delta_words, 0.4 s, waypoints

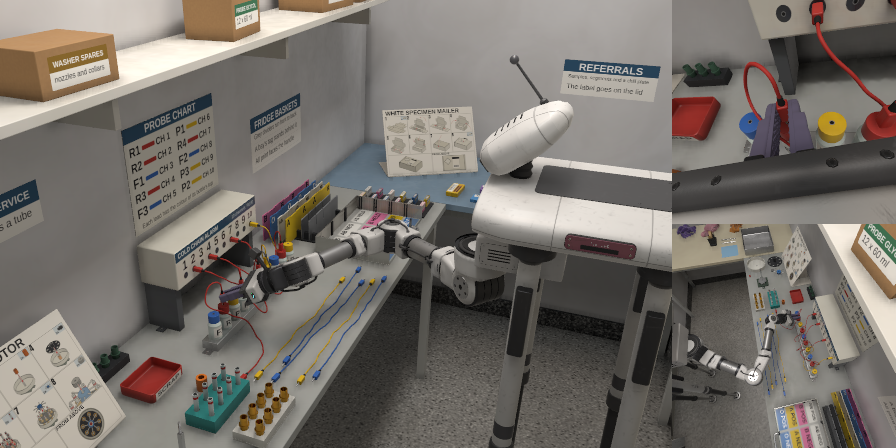R -301 957 1563, -89 42 15, 17 0 99, 11. Base. Camera 1934, 0 43 90, 100 0 0

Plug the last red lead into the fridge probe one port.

R down 13 tipright 1 close 11 B500500500
